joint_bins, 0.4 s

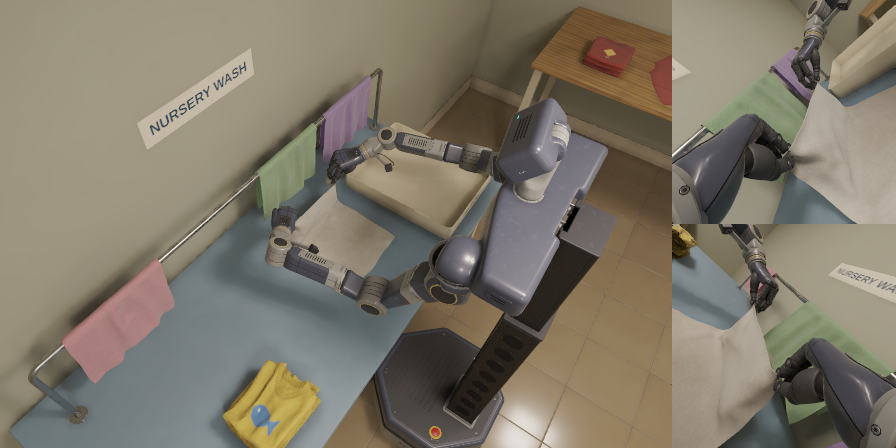R joints 40 54 -70 58 111 -45 -83, 649 -121 958, 38 36 -85, 36 79 49, 0, tips 16 39 125, 25 49 125, 4 46 125, -10 43 56, -22 42 51. L joints 6 39 10 58 58 -74 -87, 650 126 960, 38 -36 -85, -36 79 -50, 0, tips 15 -39 125, 25 -50 126, 3 -44 124, -10 -43 56, -22 -42 51. Torso joints 655. Base. Camera -19 852 2218, 34 -51 -79, -81 -58 3

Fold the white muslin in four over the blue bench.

158 118 106 168 117 135 145 1 128 128 128 128 128 128 128 128 128 128 128 128 128 128 128 130 103 129 165 130 115 137 0 128 128 128 128 128 128 128 128 128 128 128 128 128 128 128 128 128 128 128
